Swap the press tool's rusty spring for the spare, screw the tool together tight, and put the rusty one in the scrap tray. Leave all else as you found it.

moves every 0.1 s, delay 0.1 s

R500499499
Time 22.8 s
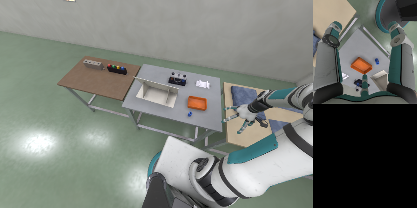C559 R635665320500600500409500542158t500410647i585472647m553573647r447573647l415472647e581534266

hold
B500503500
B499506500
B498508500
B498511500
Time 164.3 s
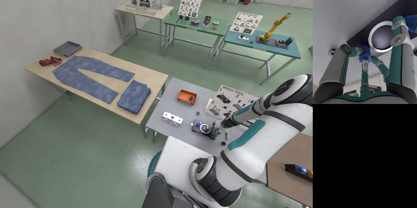C559 R623716315500600500543500590030t500478646i595469643m514519647r487518646l404469642e601557290

Rt500497500i501500500m502503500r498503500l497499498
Rt500494500i509497494m503505500r497504500l493498495
R500494499i513496491m503504500l491497493
R500487499i509497493l490497493
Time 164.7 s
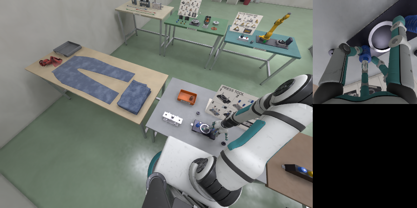C559 R623716315500600500543500590036t500475646i597468642m515521647r485521646l401468641e601557290

R499477499i511497491l490497492
R498469499r499501500l492497494
R490462503
R480462507i506498494l498499498
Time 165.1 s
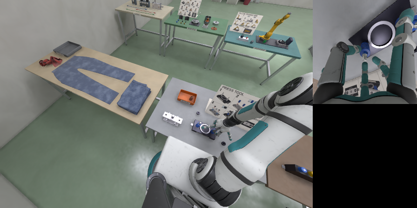C559 R623708315500600500543500590041t500471646i607465635m517524647r483523646l390464632e597551286

R465474512i504499496l499500499
R454489517
R449498520i502499498
R448500519l498499498
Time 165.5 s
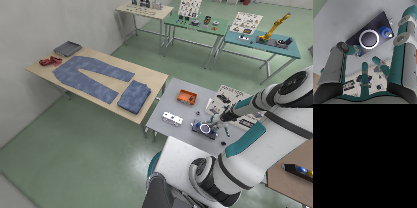C559 R610697321500600500543500590042t500471646i609465633m517524647r483523646l389464631e584543283

R448500519
R448500518i504499496
R448499519
R449499519
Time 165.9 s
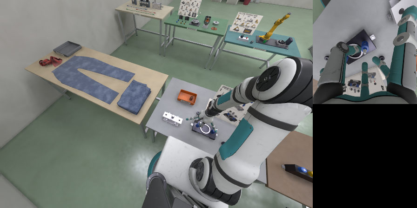C559 R588697329501600500543500590042t500471646i609465633m517524647r483523646l388463630e573542288

R449500519
R449500519
R448500520
R448500519500501501500
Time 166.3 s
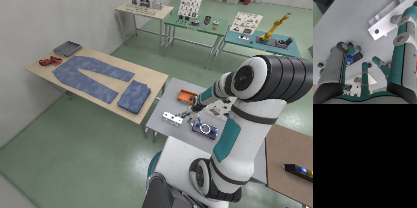C559 R566697337501600500543500590042t500471646i609465633m517524647r483523646l387463629e561543292

R450501518
R454504517
R465514513
R478522508
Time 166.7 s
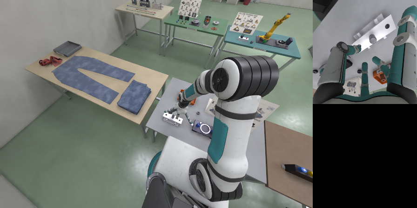C559 R545698345501600500544500590042t500471646i609465633m517524647r483523646l387463629e550546296

R490521503
R497515500
R500507499
hold
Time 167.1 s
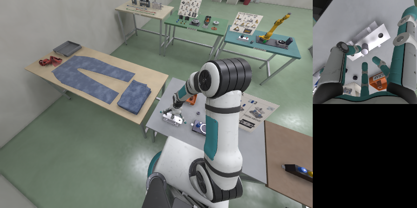C559 R538706347500600500544500590042t500471646i609465633m517524647r483523646l387463629e546552302

hold
hold
hold
R501504499
R501510498
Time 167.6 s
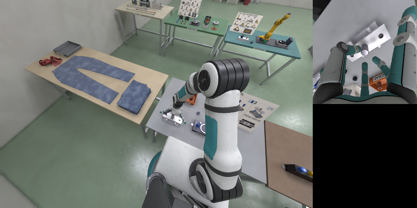C559 R538707348500600500544500590042t500471646i609465633m517524647r483523646l387463629e546553303

R501516498
R500520499t500501500m499498500r501499500
R500517499t500505500m497496500r503496500
R500512498501499500500t500508500m495493500r505494500
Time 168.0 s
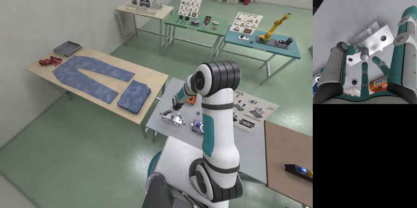C559 R538714347500600499544500590041t500472646i609465633m517523647r483523646l387463629e545557307

R501505498t500510500m494491500r506492500
Rt500511500m493490500r507491500
Rt500504498m497496498r503496498
Rt500514491i502499498m492489491r508489492l502501502
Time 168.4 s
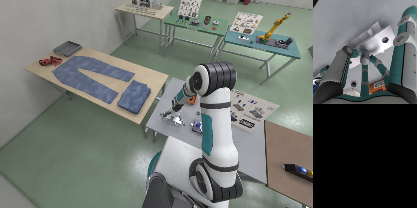C559 R539716347500600500543500590022t500482647i609465633m511515648r489515647l387463629e545560309

Rt500526480i499500501m485480482r514481484l505502504
Rt500531475i496501503m482476478r517477480l508503507
R500498499t500530476i495502504m483476480r516478481l508503506
Rt500530477i495502504r516477481l505502504
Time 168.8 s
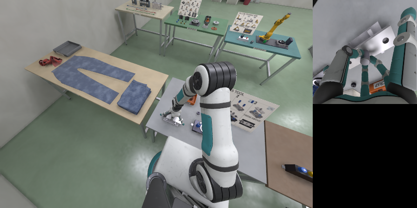C559 R539717347500600500543500590018t500484645i606466636m510515646r490514645l395466637e545560309

Ri494502504m483475479
Ri494502504l500499500
R501497499
R501496499i495501503l500500499
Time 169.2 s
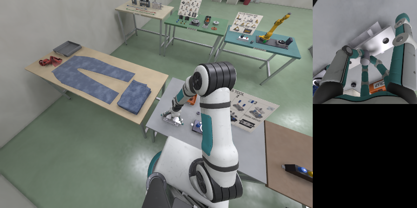C559 R538717347500600500543500590018t500484645i599468640m510515646r490514645l401468640e545560309

hold
hold
Ri498501501l505502503
Ri498501501l507502504
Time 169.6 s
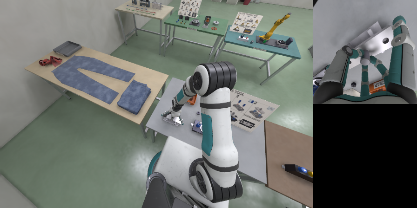C559 R539717347500600500543500590018t500484645i595469643m510515646r490514645l401468640e545560309

R500494499
R500488499i498501501l505502502
R500479498
R501468498i498501501l503501501
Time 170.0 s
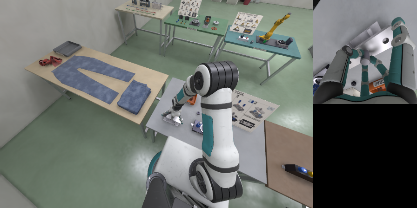C559 R539714347500600500543500590018t500484645i593470644m510515646r490514645l409470644e545558307

R501458498
R501450499
R510451495
R525458490t500529478i498500500
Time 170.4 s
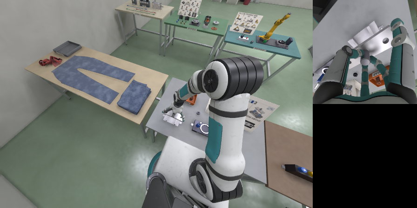C559 R539697347500600501543499590018t500484645i592471644m510515646r490514645l411471645e547547297

R539472485
R548486482
R552495480
R553498480
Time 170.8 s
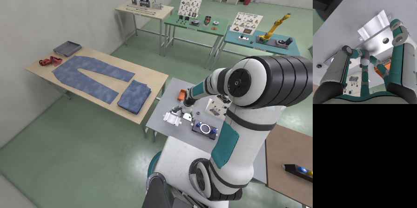C559 R556687341500600501543500590018t500484645i589471645m510515646r490514645l411471645e555539286

R553498479
R553498479
R553497480500501499500
R553498479
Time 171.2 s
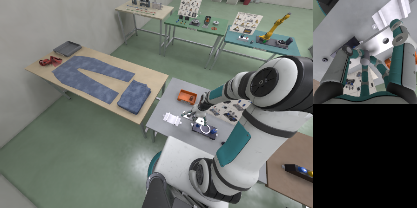C559 R578687333499600501543500590018t500484645i590471644m510515646r490514645l411471645e565537282

R552498479
R552498480
R546502483
R537508486
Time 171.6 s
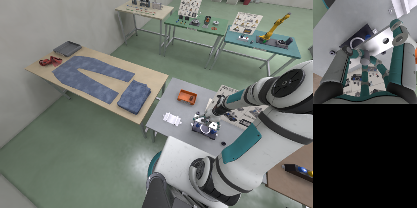C559 R600688325499600501544500590018t500484645i590471644m510515646r490514645l411471645e574537279

R525512490i499500501m484474479r517478481
R513512494
R505508498
hold
